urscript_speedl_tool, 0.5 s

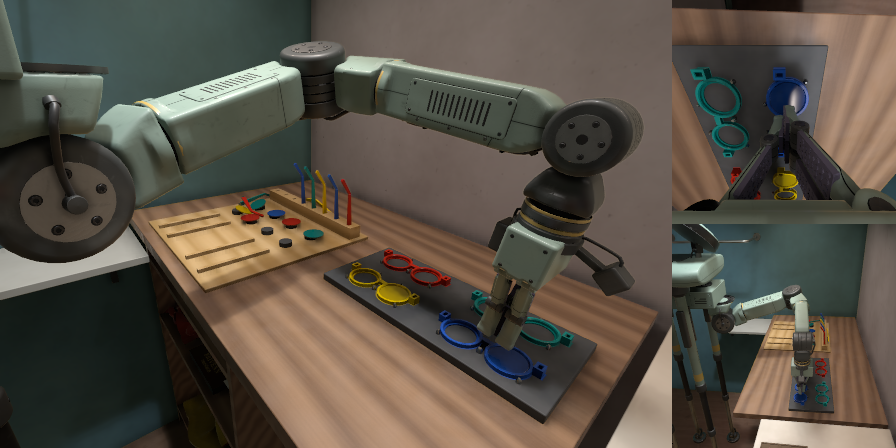R 216 282 363, -10 99 11, -76 -1 -65, 0. Base. Camera 1135, 1 37 93, 100 -3 0

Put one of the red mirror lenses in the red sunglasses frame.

speedl(in_tool([-0.210, 0.011, -0.008, 0.00, 0.04, 0.04]), a=5)
rq_move(140)
set_base([0.000, 0.000, 0.000])
